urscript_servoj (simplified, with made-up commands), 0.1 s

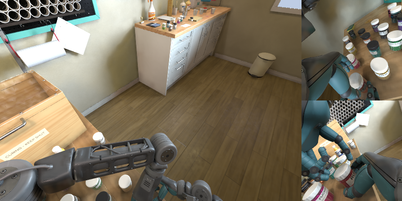R joints -22 27 -17 123 74 -41 14, 337 -26 30, -20 90 -38, 98 21 0, 50, tips 15 14 124, 24 77 125, 7 80 125, -10 40 66. L joints 87 3 -102 92 112 -105 -135, 336 -21 90, 0 0 -100, 71 -71 0, 62, tips 15 -9 124, 24 -85 125, 6 -85 125, -10 -40 66. Torso joints 427. Base. Camera 238 -22 676, 67 -19 -71, -28 -96 0
right: servoj([-0.3801, 0.4663, -0.2959, 2.1539, 1.2984, -0.7102, 0.2497])
right: rq_move(123)
right: set_thumb([0.015, 0.014, 0.124])
right: set_index([0.024, 0.077, 0.125])
right: set_middle([0.007, 0.080, 0.125])
right: set_ring([-0.010, 0.040, 0.066])
left: servoj([1.5158, 0.0609, -1.7768, 1.6124, 1.9547, -1.8313, -2.3492])
left: rq_move(91)
left: set_thumb([0.015, -0.009, 0.124])
left: set_index([0.024, -0.085, 0.125])
left: set_middle([0.006, -0.085, 0.125])
left: set_ring([-0.010, -0.040, 0.066])
set_torso([0.427])
set_base([0.000, 0.000, 0.0000])

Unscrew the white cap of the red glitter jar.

right: rq_move(144)
right: set_thumb([0.015, 0.018, 0.124])
right: set_index([0.024, 0.072, 0.125])
right: set_middle([0.007, 0.075, 0.125])
left: servoj([1.5149, 0.0545, -1.8027, 1.6046, 1.9512, -1.8070, -2.3615])
left: rq_move(90)
left: set_thumb([0.015, -0.008, 0.124])
left: set_ring([-0.010, -0.040, 0.065])
